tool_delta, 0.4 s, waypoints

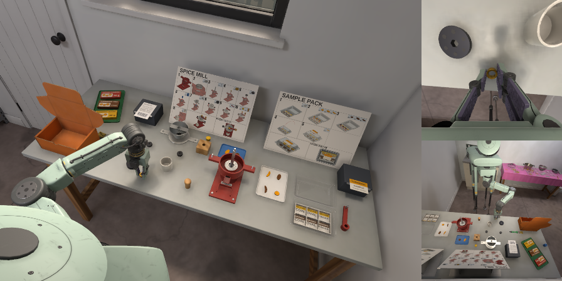R -235 964 655, 0 100 0, 98 0 -21, 20. Base. Camera 1004, 5 74 67, 100 -7 0

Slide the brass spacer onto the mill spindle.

R555615401500500513490
